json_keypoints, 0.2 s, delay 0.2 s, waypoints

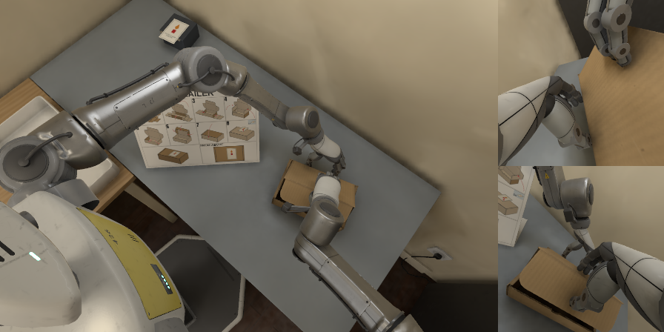R 571 -109 167, 6 3 -100, 91 42 7, 56, tips 13 14 134, 25 86 136, 7 87 135, -11 86 131. L 682 -51 64, -17 -11 -98, -56 83 0, 69, tips 12 -8 134, 24 -94 136, 7 -94 135, -11 -94 131. Base. Camera 274 -164 1026, 22 28 -93, 76 -65 -2
{"right": {"points": [563.8, -112.3, 286.3, 536.5, -124.7, 164.0, 605.3, -92.8, 169.1], "thumb": [12.7, 14.4, 133.9], "index": [24.7, 86.2, 135.6], "middle": [6.6, 87.2, 135.3], "ring": [-11.3, 86.0, 131.2]}, "left": {"points": [702.8, -37.3, 181.9, 657.3, -13.8, 64.6, 707.0, -87.8, 64.4], "thumb": [11.7, -8.4, 133.9], "index": [24.3, -93.7, 135.7], "middle": [6.7, -93.8, 135.3], "ring": [-11.1, -94.5, 131.4]}, "base": [0.0, 0.0, 0.000]}

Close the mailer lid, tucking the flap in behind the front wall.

{"right": {"points": [534.2, -125.7, 261.0, 544.1, -121.0, 138.7, 589.5, -100.0, 154.4], "thumb": [12.9, 23.6, 133.5], "index": [24.7, 79.7, 134.6], "middle": [6.6, 83.4, 134.8], "ring": [-11.3, 78.9, 131.3]}, "left": {"points": [702.2, -37.5, 182.7, 656.6, -13.9, 65.4, 706.4, -87.9, 65.1], "thumb": [11.8, -8.1, 133.9], "index": [24.4, -93.3, 135.5], "middle": [6.7, -94.0, 135.3], "ring": [-11.1, -94.4, 131.4]}, "base": [0.0, 0.7, 0.000]}
